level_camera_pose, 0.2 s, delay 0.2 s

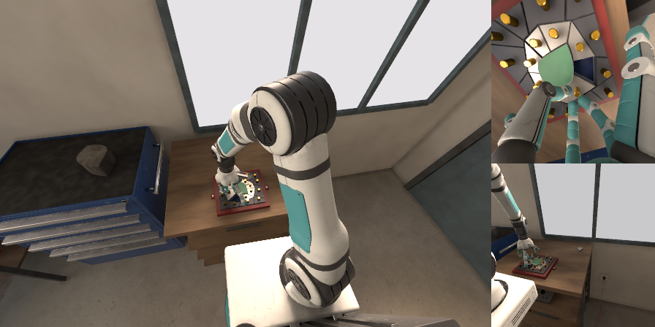R -71 733 433, 2 100 -2, -93 1 -36, 16, tips 0 -16 147, 106 -34 135, 10 14 147, -9 13 147, -106 -34 135. Base. Camera 804, 0 79 62, 100 0 0
R482683358502600498407501464016t500500500i500500500m500500500r500500500l500500500 B500500500

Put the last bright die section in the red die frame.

R495680376502600498407501464016i506498494m500499500l494498494
